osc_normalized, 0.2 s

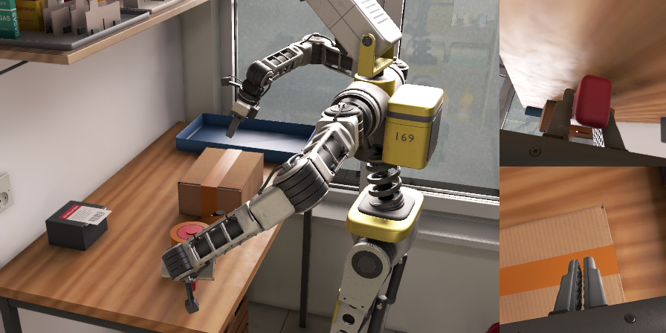R 476 -41 181, 42 8 -91, 19 -98 0, 5. L 306 474 47, 29 -71 -65, 93 37 1, 22. Base. Camera -324 1486 873, 39 -82 -42, -90 -43 0

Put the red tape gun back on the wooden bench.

[0.000, 0.000, 0.000, 0.000, 0.000, 0.000, 0.87, -0.002, 0.002, -0.107, 0.006, 0.014, -0.001, 0.18, 0.000, 0.000, 0.000]
